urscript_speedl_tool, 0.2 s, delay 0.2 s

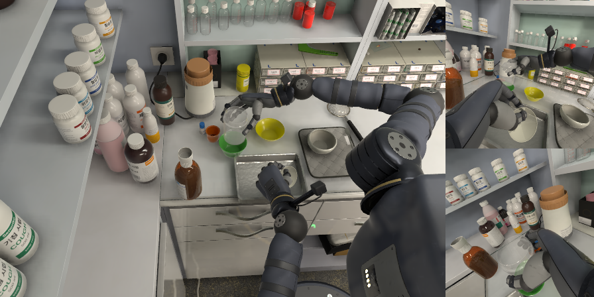R 47 749 653, -54 52 -66, -77 0 64, 65, tips 15 8 124, 21 87 126, 4 89 125, -12 87 121, -27 85 110. L 179 772 508, 43 62 66, 69 25 -68, 0, tips 15 -40 124, 17 -53 125, 7 -45 64, -10 -43 57, -22 -41 52. Camera 884, 1 80 60, 100 -1 0

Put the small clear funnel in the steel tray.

speedl(in_tool([-0.084, 0.107, -0.096, -0.33, 0.01, 0.21]), a=5) # right
rq_move(122) # right
set_thumb([0.000, 0.000, 0.000]) # right
set_index([0.000, 0.000, 0.000]) # right
set_middle([0.000, 0.000, 0.000]) # right
set_ring([0.000, 0.000, 0.000]) # right
set_little([0.000, 0.000, 0.000]) # right
speedl(in_tool([-0.079, 0.027, 0.070, -0.01, 0.02, 0.01]), a=5) # left
rq_move(255) # left
set_thumb([0.000, 0.024, 0.012]) # left
set_index([-0.004, -0.024, 0.011]) # left
set_middle([0.000, 0.000, 0.000]) # left
set_ring([0.000, 0.000, 0.000]) # left
set_little([0.000, 0.000, 0.000]) # left
